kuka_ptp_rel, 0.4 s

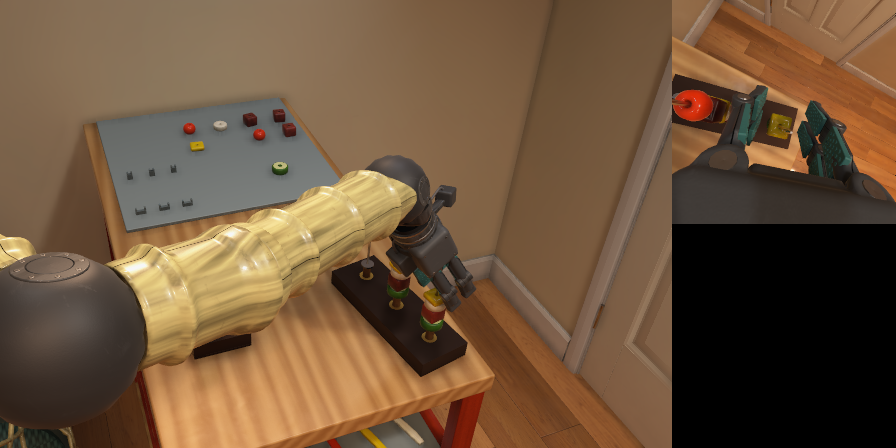R joints 119 66 51 105 80 48 35, 811 -432 137, 51 7 -86, 15 -99 0, 52. Torso joints 632. Base. Camera 305 -1060 803, 37 72 -59, 91 -42 5

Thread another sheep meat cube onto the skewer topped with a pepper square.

PTP_REL {A1 1.72, A2 0.79, A3 0.28, A4 0.89, A5 0.91, A6 1.71, A7 -0.58}
